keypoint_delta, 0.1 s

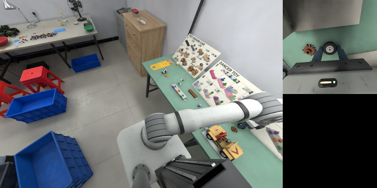R 780 741 204, 1 100 0, 95 -1 31, 47. Base. Camera 757, 0 83 56, 100 0 0

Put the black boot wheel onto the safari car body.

R500495500509500503491501497 B500500500
